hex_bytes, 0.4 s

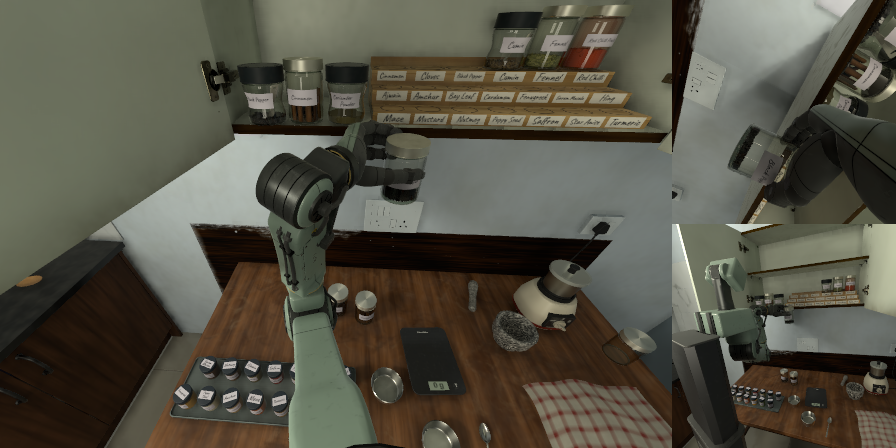R 124 196 441, 93 18 32, -31 -9 95, 69, tips 19 11 149, 27 99 150, 5 100 150, -16 104 146. Base. Head 24 38. Camera 904, 0 62 79, 100 0 0

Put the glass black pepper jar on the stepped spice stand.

3BB85692A8167E180D864800800800800800800800800800800800800800800800800800
